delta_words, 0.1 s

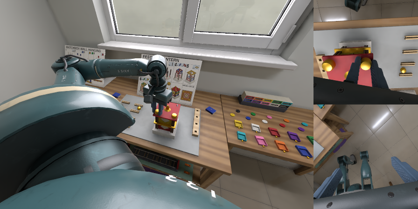R 386 148 -19, 0 100 0, 66 0 -75, 110. L 3 362 358, 0 100 0, -83 0 56, 23. Base. Head 48 42. Camera 530, 0 67 74, 100 0 0

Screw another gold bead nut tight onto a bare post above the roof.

R right 0 L right 1 down 1 ccw 1 open 15 B500500500
